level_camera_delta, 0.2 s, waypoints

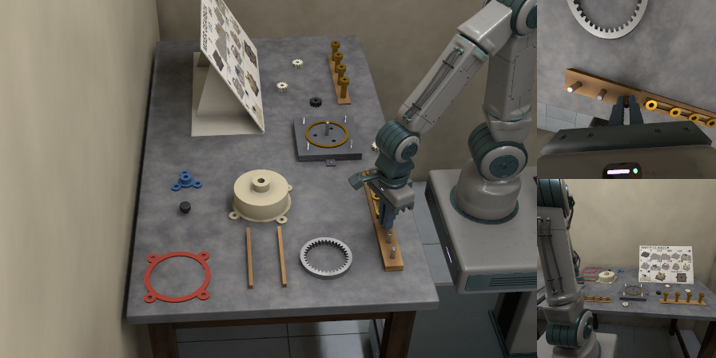R 257 1123 1147, 0 100 0, -45 0 89, 8. Base. Camera 1161, 0 66 75, 100 0 0

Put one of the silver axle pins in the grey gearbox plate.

R500494500500500500492 B500500500
